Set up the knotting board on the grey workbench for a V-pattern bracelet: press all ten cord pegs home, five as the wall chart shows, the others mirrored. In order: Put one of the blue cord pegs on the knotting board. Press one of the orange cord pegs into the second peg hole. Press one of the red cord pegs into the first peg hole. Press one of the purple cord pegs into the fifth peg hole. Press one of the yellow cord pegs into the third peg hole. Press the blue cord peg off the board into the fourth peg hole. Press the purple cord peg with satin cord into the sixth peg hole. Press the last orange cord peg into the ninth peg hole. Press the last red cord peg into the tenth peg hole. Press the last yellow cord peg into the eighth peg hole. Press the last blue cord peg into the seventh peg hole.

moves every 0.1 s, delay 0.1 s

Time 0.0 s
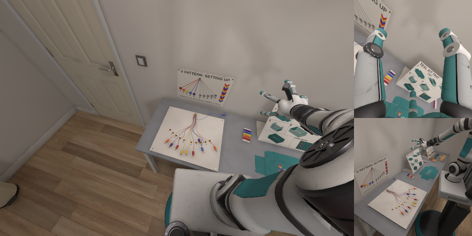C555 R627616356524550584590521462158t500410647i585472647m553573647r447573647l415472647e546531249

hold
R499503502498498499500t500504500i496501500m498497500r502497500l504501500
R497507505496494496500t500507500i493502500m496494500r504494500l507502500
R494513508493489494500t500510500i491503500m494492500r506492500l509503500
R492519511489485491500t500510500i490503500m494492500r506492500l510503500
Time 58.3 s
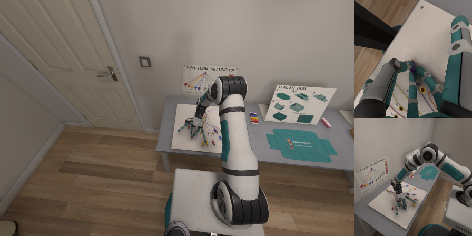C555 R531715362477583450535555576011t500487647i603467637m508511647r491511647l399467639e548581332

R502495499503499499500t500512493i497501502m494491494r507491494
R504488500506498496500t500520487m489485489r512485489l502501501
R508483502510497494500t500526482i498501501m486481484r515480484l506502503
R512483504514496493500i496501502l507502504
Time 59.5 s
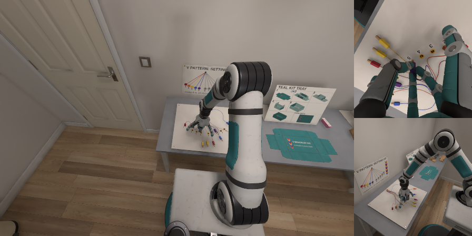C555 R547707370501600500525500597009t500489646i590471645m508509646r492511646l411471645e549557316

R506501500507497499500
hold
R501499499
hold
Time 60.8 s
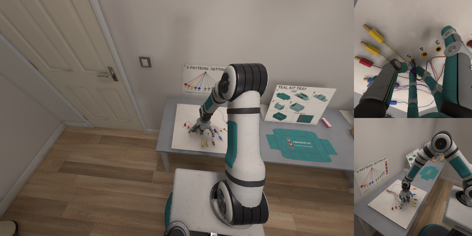C555 R549714371505600505521494598009t500489646i589471645m508509646r492511646l411471645e548561320

R501508498
R501508498
R501508498
R501509498
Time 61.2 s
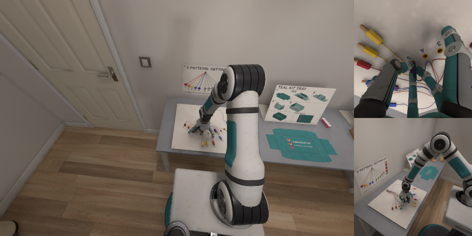C555 R549716371505600505521494598009t500489646i589471645m508509646r492511646l411471645e548563322

hold
R501505497
hold
hold
R501504498t500523483m486483486r514481485
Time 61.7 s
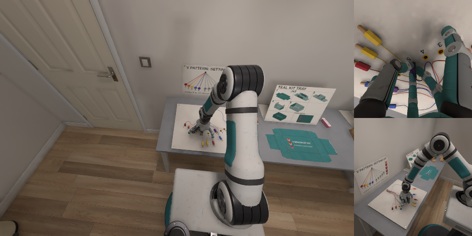C555 R549717371505600505521494597008t500489646i589471645m508509646r491511646l411471645e548563322

R501503498t500513490i507498496m492491492r509489491l493498497
R501501498t500496497i516495491m501504498r499502497l484495491
R501500497t500485501i518494489m507512501r493510500l481494488
R501495497t500484502m508514502r492512501l483495488
R501489497t500486503i507498494m508513502r492511502l489497491
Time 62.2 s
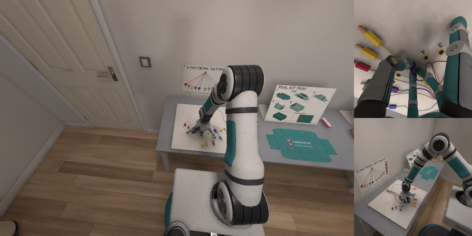C555 R549716370505600505521495598028t500477646i606465635m513517646r487518646l393465634e548563321

R503485492498498501500t500495501i505498496m504506501r497505501l494498495
R507483484496495501500m501501500
R511486475495493501500t500501500i504499496r501499500l498499498
R514492468494492501500i503499497
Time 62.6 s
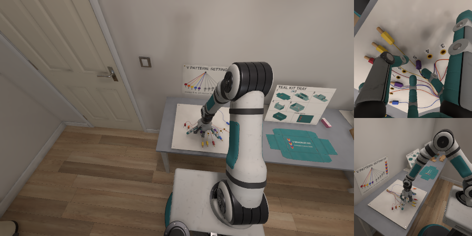C555 R551710364504600500515499599040t500472647i610464631m516523646r484523647l388464630e550557316

R515499465493492502500
R514503466493493503500
R511504473495494503500
R508504481496495502500
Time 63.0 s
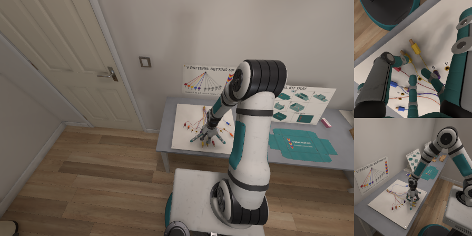C555 R557711350500600492504508600039t500473647i612463630m516522646r484522647l387463629e554555314

R505502490
R502500496
hold
hold
R501507500
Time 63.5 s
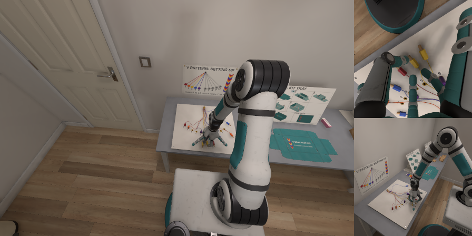C555 R558712347500599489502511599039t500473647i612463630m516522646r484522647l387463629e555556314

R501513500
R501514500
R500512499
R500508499
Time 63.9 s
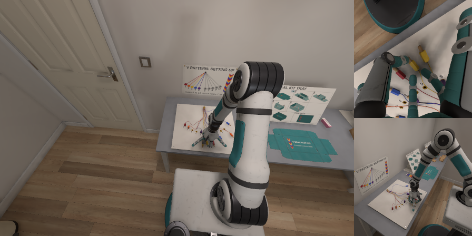C555 R558717347500599489502511599039t500473647i612463630m516522646r484522647l387463629e556560319

R501505499t500502500m499499500r501499500
R501502498t500505500m497496500r503496500
R501500497t500505500
R501500496t500505500m497496500r503496500
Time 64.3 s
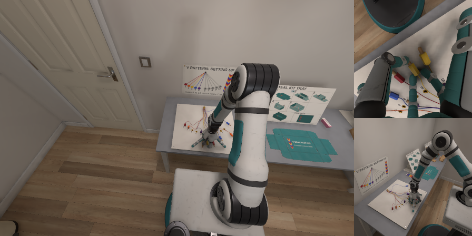C555 R558719347500599489502511599034t500475647i612463630m515520646r486520647l387463629e556561319

R501500497t500505500m497496500r503496500
R500499497t500502499m499499499r501498499l501500501
Rt500504497i495502504m498498498r502498498l503501503
R501499502t500506497i494502505m497496498r503496498l505502505
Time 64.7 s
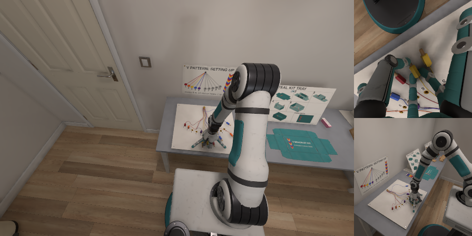C555 R558719346500599489502511599026t500479647i612463630m512517646r488517646l387463629e556561319

R501499508i494502505l506502505
R501499514i494502505l506502505
R501499517499500500500t500501500i496501503m499499500r501499500l503501502
R501497512494500500500t500499500i501500499m500501500r500501500l498499498
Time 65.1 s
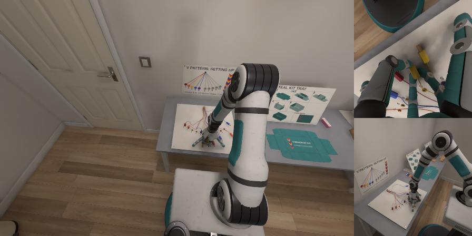C555 R558719351500599489502511599019t500483645i605466636m511514645r490514645l394466635e556562321

R501494507488500500500i504499497m501501500r499501500
R501493503485500500500i504499497l498499499
R500493501484500501500t500498500i504499497m501501500r499502500l497499498
R500493500484500501500t500497501i504499497m501502501r499502501l497499497
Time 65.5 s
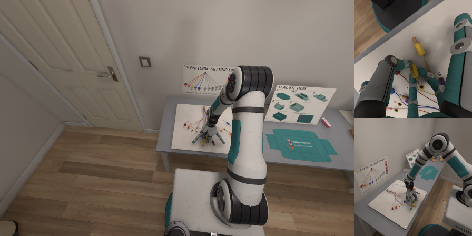C555 R558717353500596471502529596021t500482645i608465634m511515645r489515645l391465633e555567324

R501493501484500500500t500498502i505498496m500501501r500500501l496499496
R501495502484500500500t500503502m498498501r502497501
R501498503485500500500t500507501m496494501r505494501
R501500503491500500500t500505500m498496500r503496500
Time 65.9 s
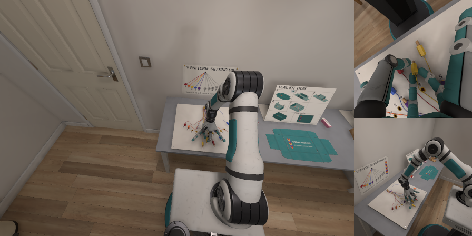C555 R558714354499586449502551586021t500482647i612464630m511516647r489515647l391465633e555576330

R501501503t500505500m497496500r503495500
R501501502t500501499m499499499r501498499
R501501501t500505497i499501501m497496497r503496497l498499498
Rt500506497i496501504m496496497r504495497l501500501
